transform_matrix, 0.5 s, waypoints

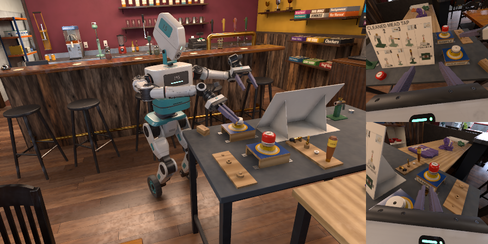R 740 -16 140, 84 21 -50, 24 -97 0, 12. L 546 302 211, 79 -21 -58, -26 -97 0, 80. Base. Camera 1492 -801 618, -78 48 -41, 55 84 -6
right matrix: 0.487 0.242 0.839 0.740 0.118 -0.970 0.211 -0.016 0.865 -0.003 -0.501 0.140; gripper: 0.012
left matrix: 0.556 -0.257 0.791 0.546 -0.149 -0.966 -0.210 0.302 0.818 -0.002 -0.575 0.211; gripper: 0.080
base: 0.000 0.000 0.000

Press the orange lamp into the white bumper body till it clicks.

right matrix: 0.482 0.319 0.816 0.683 0.159 -0.948 0.276 0.060 0.862 -0.003 -0.507 0.148; gripper: 0.000
left matrix: 0.556 -0.257 0.790 0.546 -0.150 -0.966 -0.209 0.302 0.818 -0.002 -0.576 0.211
